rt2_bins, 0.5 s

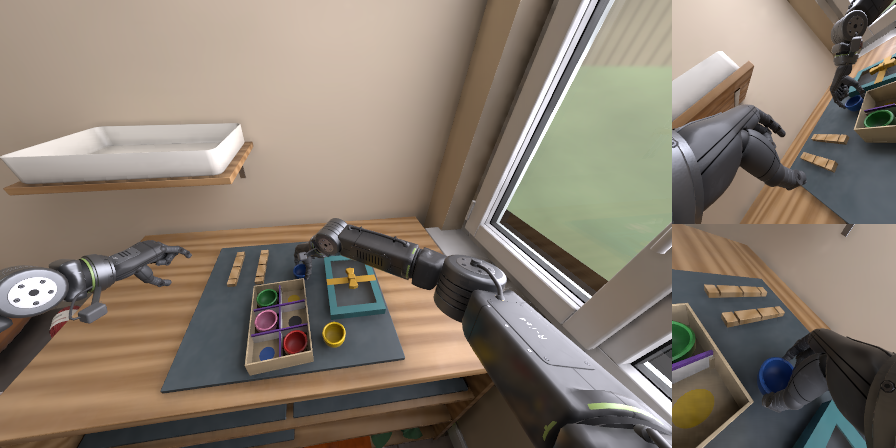R 627 31 44, -10 20 -97, 89 46 0, 32, tips 13 7 105, 13 68 105, 5 37 60, -8 34 53, -18 33 48. L 533 296 183, 41 -24 -88, -71 53 -47, 37, tips 13 -6 105, 13 -72 106, 5 -37 62, -8 -34 56, -18 -33 50. Base. Camera 141 -10 553, 81 -11 -58, -13 -99 0

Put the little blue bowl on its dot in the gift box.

0 127 128 157 128 128 128 201 127 130 127 128 127 128 128 128 125 128 128 126 128 128 126 128 128 128 128 128 128 140 128 128 128 128 128 128 128 128 128 128 128 128 128 128 128 128 128 128
